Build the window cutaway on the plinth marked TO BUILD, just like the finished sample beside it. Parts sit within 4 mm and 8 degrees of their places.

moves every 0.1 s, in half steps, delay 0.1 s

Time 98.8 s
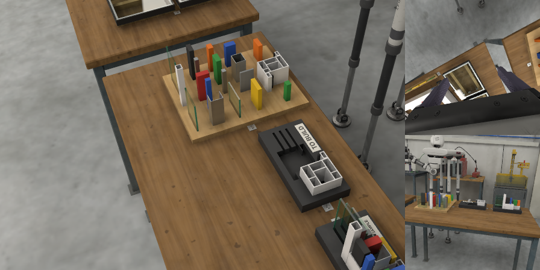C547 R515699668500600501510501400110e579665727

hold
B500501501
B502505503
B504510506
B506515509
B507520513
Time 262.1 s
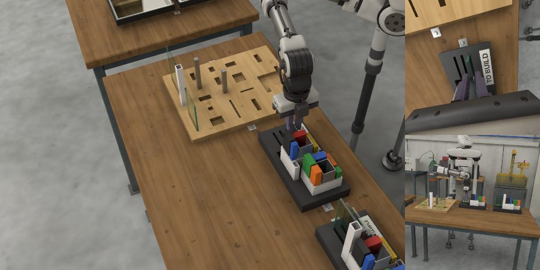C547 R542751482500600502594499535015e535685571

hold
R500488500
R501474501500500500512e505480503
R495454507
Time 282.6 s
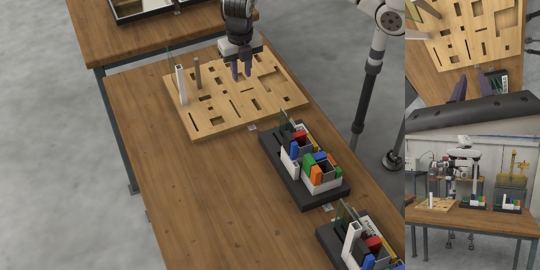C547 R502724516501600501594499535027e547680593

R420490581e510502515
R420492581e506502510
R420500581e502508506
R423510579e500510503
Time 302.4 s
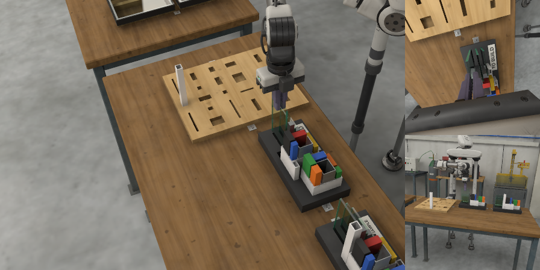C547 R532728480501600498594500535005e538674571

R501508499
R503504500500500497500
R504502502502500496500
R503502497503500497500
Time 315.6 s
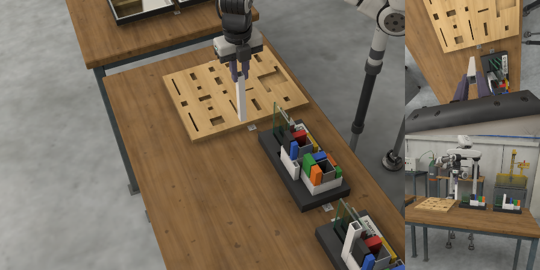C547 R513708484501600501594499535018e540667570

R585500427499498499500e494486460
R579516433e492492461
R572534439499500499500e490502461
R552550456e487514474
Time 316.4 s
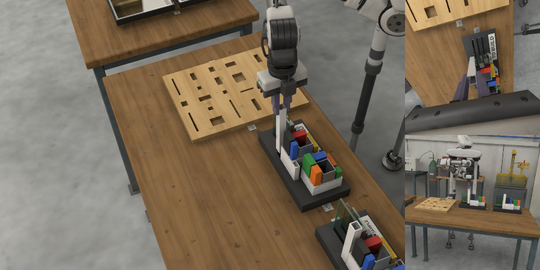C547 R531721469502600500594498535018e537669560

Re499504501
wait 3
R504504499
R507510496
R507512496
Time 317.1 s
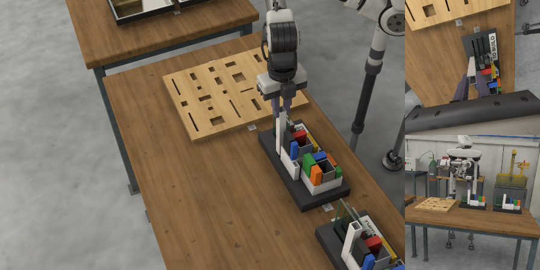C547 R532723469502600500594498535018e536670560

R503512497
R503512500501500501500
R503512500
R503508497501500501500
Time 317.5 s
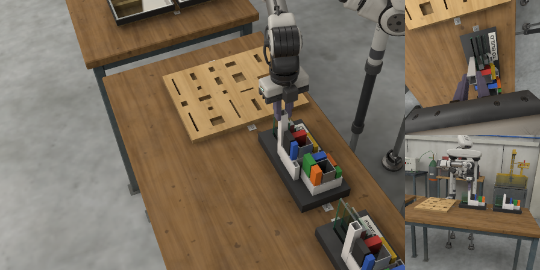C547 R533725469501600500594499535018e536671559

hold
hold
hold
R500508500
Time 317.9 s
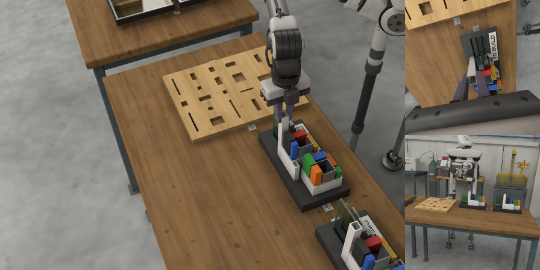C547 R533726468501600501594499535018e536671559

R500516500501500501500
R500522500e500500500
R500520500
R500514500
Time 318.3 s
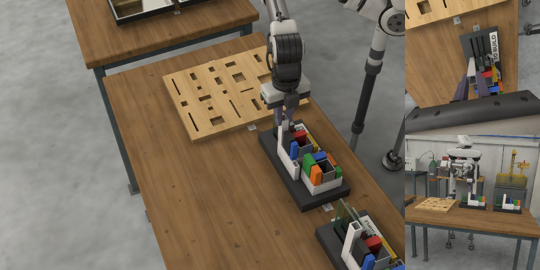C547 R533730468500600501594500535018e536671559

hold
hold
R500504500499500501510
hold
hold
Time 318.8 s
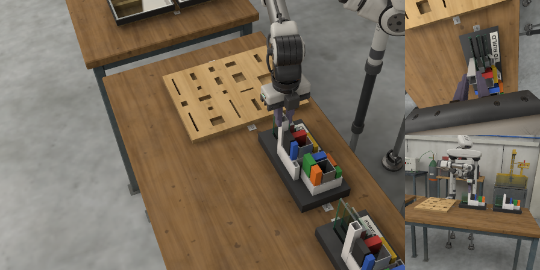C547 R533730468499600501594500535018e536672559

hold
hold
hold
R499500499
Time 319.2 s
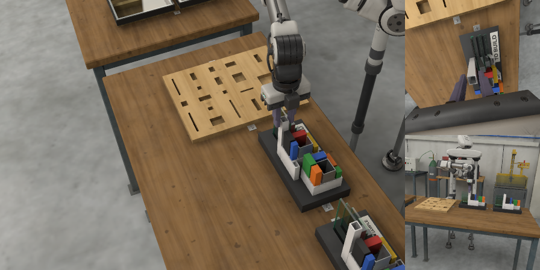C547 R533729468499600501594500535028e536672559

R500490500
R501472501e500500500
R507450507500500500500e497508503
R512432516500500500540
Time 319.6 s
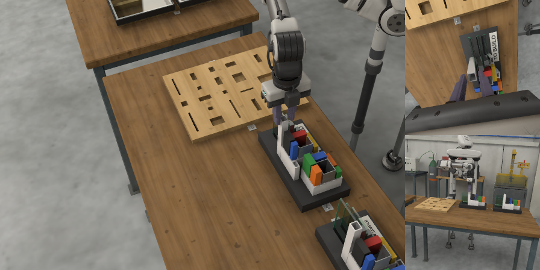C547 R534723469499600501594500535028e535672559

R520420528500500500540
R530418543500500500540
R541424555500500500540e527466546
R548436564501500499540e531470556
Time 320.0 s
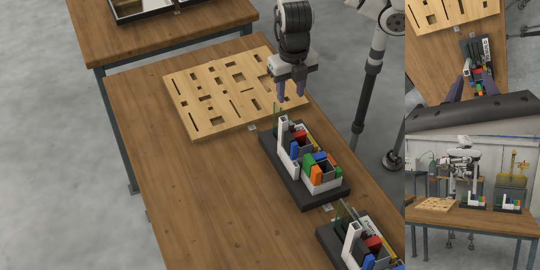C547 R539709477499600500594501535056e539667566

R554448570501500499540e532476560
R552464571500500500540e530488561
R547478565500500500540e528496558
R537490550501500499537
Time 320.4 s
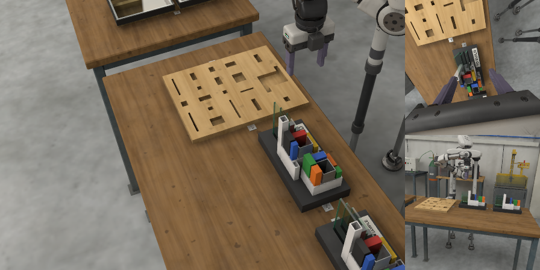C547 R549700490499600500594501535087e545664578

R526496533
R516500518
R507500507
hold
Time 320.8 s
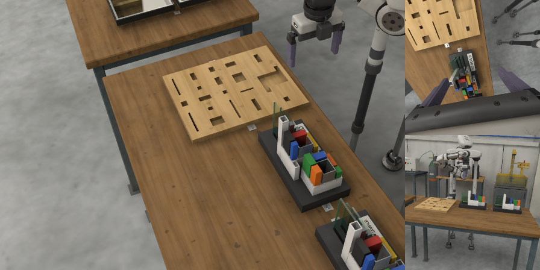C547 R553700495500600501594500535110e547665582

R500500500
hold
hold
hold
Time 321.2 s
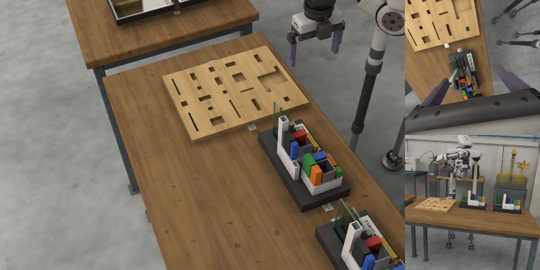C547 R553700495500600501594500535110e547665582

hold
hold
hold
hold
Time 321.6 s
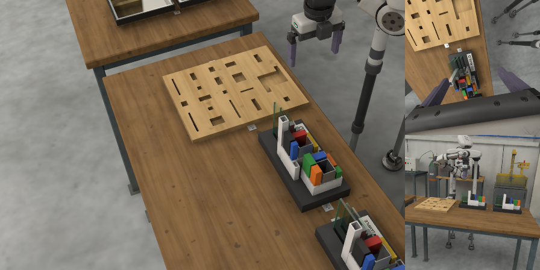C547 R553700495500600501594500535110e547665582

done
